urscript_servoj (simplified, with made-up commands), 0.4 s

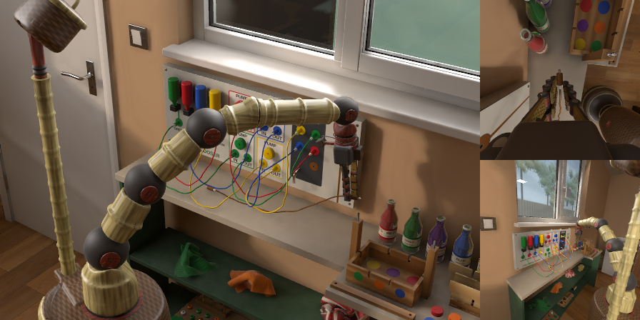R joints 14 33 8 56 -5 77 46, 753 -198 187, 8 -10 -99, -86 -51 -1, 13. Torso joints 17. Base. Camera -513 -1530 1346, 47 73 -50, 84 -54 0
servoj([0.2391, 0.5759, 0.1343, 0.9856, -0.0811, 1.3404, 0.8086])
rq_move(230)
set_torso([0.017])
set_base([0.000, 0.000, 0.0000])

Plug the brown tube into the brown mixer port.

servoj([0.1876, 0.4493, 0.1138, 1.0191, -0.2259, 1.2774, 0.7979])
rq_move(233)
set_base([0.000, 0.000, -0.0001])
